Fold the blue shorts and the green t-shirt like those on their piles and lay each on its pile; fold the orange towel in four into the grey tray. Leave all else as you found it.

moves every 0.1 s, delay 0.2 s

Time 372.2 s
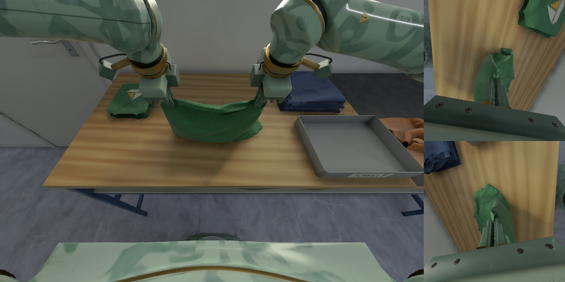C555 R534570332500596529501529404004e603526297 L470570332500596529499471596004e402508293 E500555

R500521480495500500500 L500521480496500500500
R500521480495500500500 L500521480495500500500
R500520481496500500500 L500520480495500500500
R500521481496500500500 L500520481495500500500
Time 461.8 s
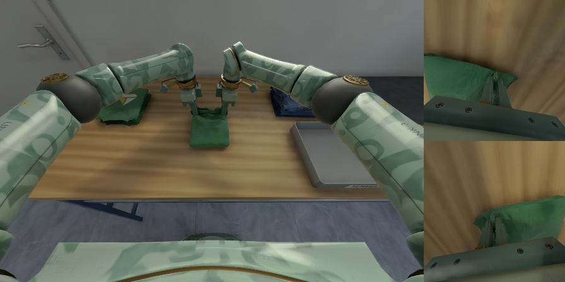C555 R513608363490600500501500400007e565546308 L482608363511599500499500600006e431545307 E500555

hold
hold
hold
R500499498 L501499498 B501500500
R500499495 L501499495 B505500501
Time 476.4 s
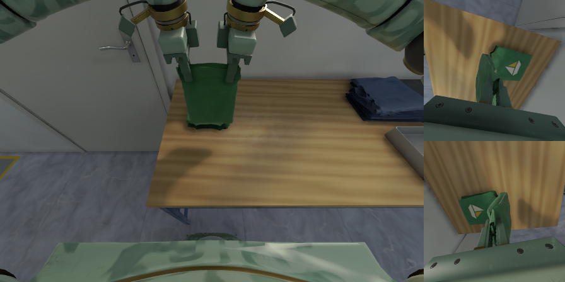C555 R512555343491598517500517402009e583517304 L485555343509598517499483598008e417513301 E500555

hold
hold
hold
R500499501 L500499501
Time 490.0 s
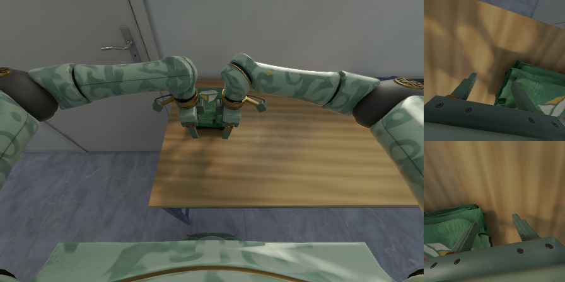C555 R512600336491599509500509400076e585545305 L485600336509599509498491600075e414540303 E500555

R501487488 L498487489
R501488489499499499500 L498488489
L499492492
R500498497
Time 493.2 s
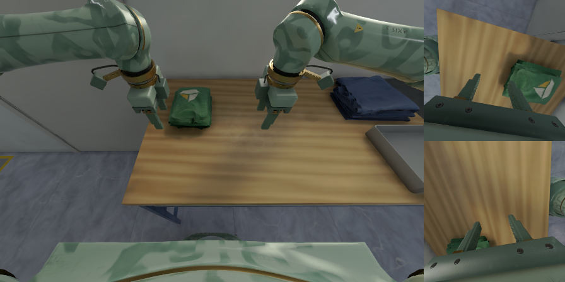C555 R538576326500600509501509400060e603528296 L463576325500600509499491600060e394522293 E500555

B497446499
B497443500
B496440500
B496438500
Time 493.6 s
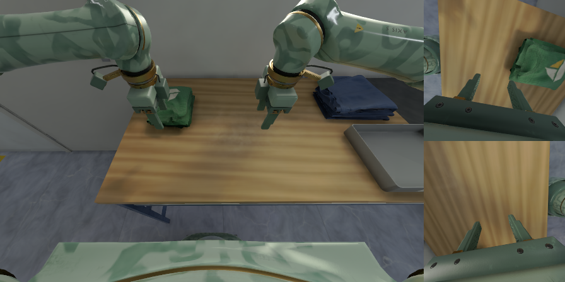C555 R538576326500600509501509400060e603528296 L463576325500600509499491600060e393522293 E500555

B496437499
B496437500
B496436500
B496436500
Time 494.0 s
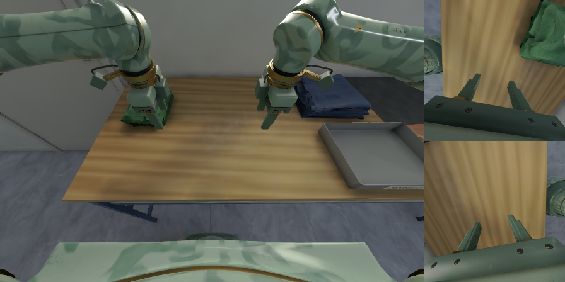C555 R538577326500600509501509400060e602528296 L463576325500600509499491600060e392522293 E500555

B496437500
B496437500
B496439500
B496440500
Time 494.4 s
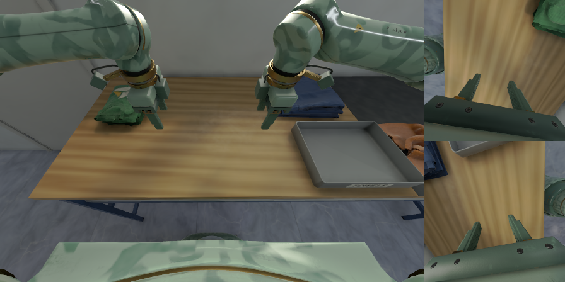C555 R538577326500600509501509400060e602528296 L463576325500600509499491600060e393522293 E500555

B497443500
B497445499
B497449499
B497452500
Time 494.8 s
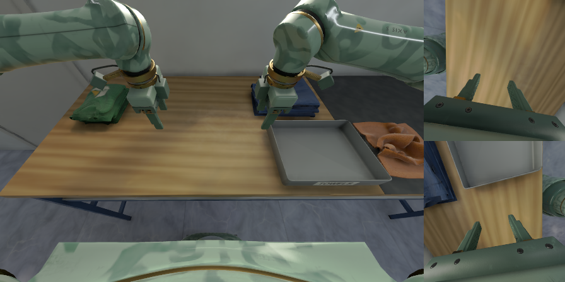C555 R538577326500600509501509400060e602528296 L463576325500600509499491600060e393522293 E500555

B497456500
B497460500
B498465500
B498470500
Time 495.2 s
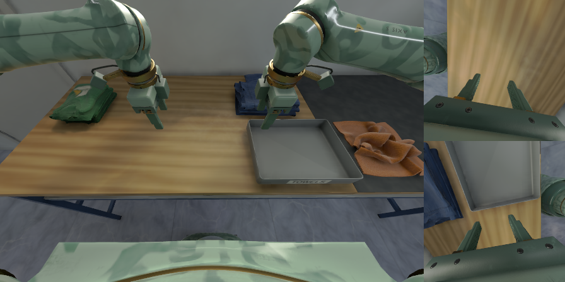C555 R538577326500600509501509400060e603528295 L463576325500600509499491600060e394522293 E500555

B499474500
B499479500
B499485500
B499490500
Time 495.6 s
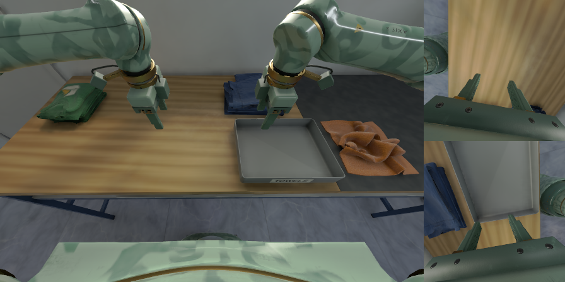C555 R538576326500600509501509400060e604528295 L463576325500600509499491600060e395522293 E500555

hold
hold
hold
hold
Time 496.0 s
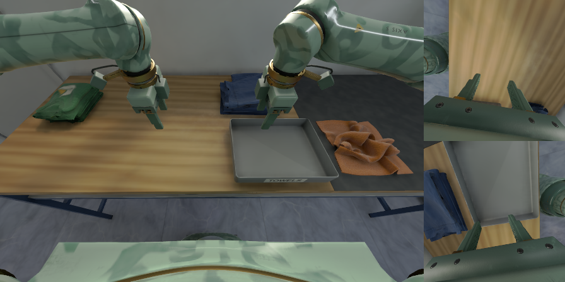C555 R538577326500600509501509400060e605528295 L463576325500600509499491600060e396522293 E500555

hold
hold
E487497
E461493
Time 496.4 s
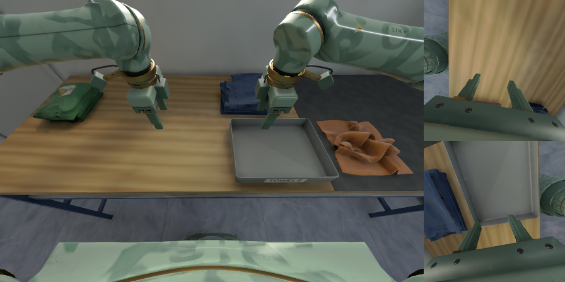C555 R538577326500600509501509400060e606528295 L463576325500600509499491600060e396522293 E500555

E427487
E395481
E373477
E363475
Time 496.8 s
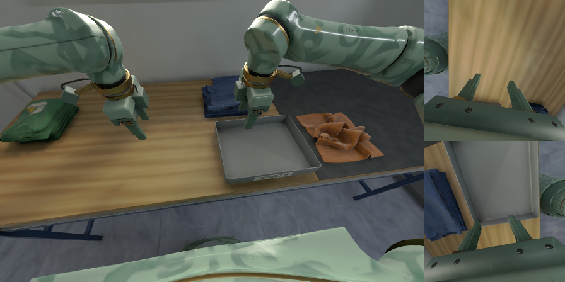C553 R520577331499600509519509402060e592529313 L447577316498600508481491598060e387522272 E489553

E368476
E388479
E421485
hold
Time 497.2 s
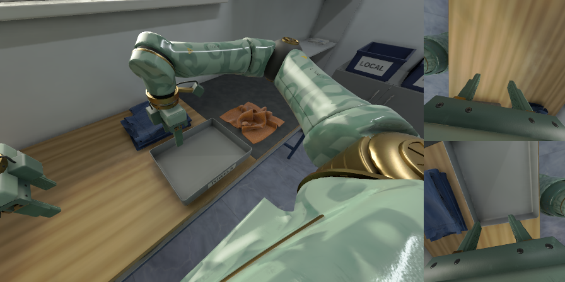C547 R465579324494600506568509428060e535531347 L410579272494600506432491572060e383524203 E457547

hold
hold
hold
hold
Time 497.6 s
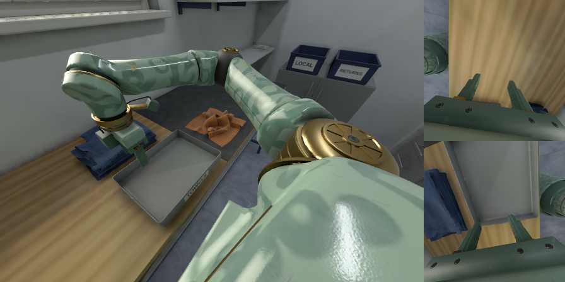C545 R446580314493600505582509443060e510531351 L404580252493600505418491557060e391525179 E445545

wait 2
E506501
E526505
E558511
E592517
E620522
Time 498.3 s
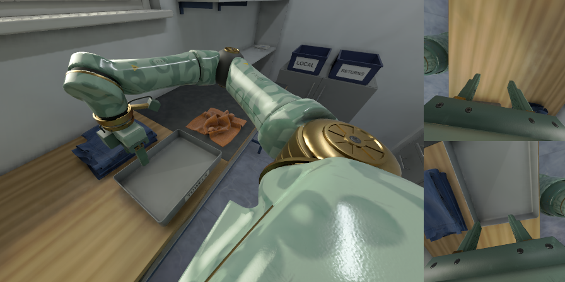C545 R448580315493600505580509441060e513531351 L404580255493600505420491559060e390525182 E447545

E636525
E636525
E621522
E594517
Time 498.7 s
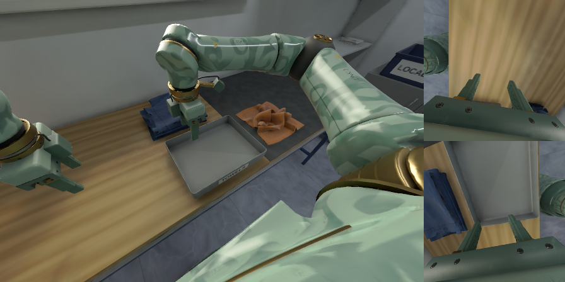C550 R491578331496600508547509412060e565530335 L425578295496600508453491588060e380523236 E472550

E557510
hold
hold
hold
